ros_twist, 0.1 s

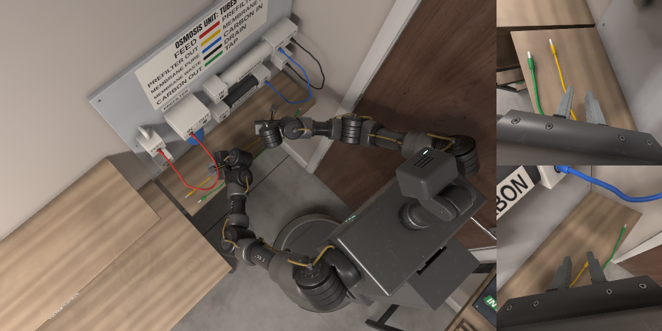R 622 -69 992, 50 -41 -76, -60 -80 3, 29. L 627 237 919, 42 46 -78, 87 -46 20, 23. Base. Camera 195 398 2321, 23 -20 -95, -64 -77 1

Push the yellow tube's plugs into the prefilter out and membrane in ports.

right_twist: {linear: {x: -0.051, y: 0.032, z: -0.175}, angular: {x: -0.03, y: -0.10, z: -0.37}}
right_gripper: {position: 0.029}
left_twist: {linear: {x: -0.046, y: 0.171, z: -0.019}, angular: {x: 0.38, y: 0.27, z: 0.32}}
left_gripper: {position: 0.023}
cmd_vel: {linear: {x: 0.000, y: 0.000}, angular: {z: 0.00}}
